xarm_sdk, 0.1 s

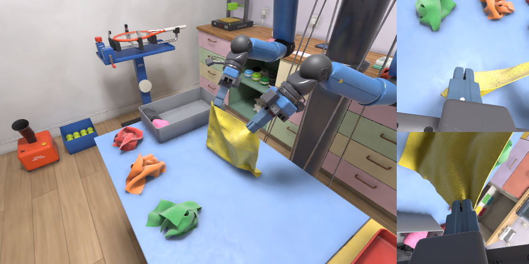R 421 -132 205, 64 24 -73, 41 70 59, 2. L 438 55 217, 64 -26 -72, -38 -93 0, 2. Base. Camera 850 402 607, -42 -66 -62, -83 56 -3
right.set_servo_cartesian([421.0, -132.1, 204.7, 140.8, 20.5, 133.8])
right.set_gripper_position(16)
left.set_servo_cartesian([437.7, 55.3, 217.2, 179.7, -43.6, -21.8])
left.set_gripper_position(15)
base.move(0.0, 0.0, 0.0)

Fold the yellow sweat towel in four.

right.set_servo_cartesian([440.5, -131.7, 190.6, 142.9, 21.6, 136.6])
right.set_gripper_position(0)
left.set_servo_cartesian([457.1, 55.7, 204.0, 179.9, -42.9, -22.0])
left.set_gripper_position(0)
